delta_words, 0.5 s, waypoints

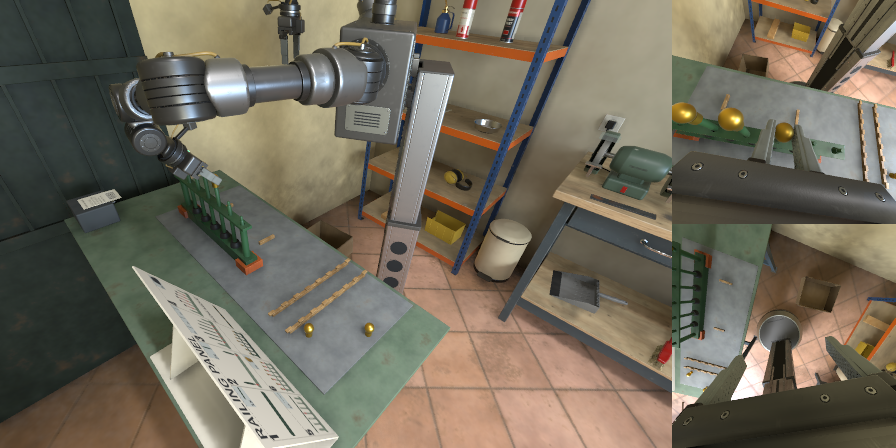R -143 203 1222, 0 100 0, 21 0 98, 110. L -321 453 801, 46 75 47, 71 0 -70, 24. Base. Camera 710, 3 60 80, 100 -6 0

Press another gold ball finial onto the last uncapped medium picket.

R right 0 L down 14 near 1 tipaway 0 close 23 B500500500
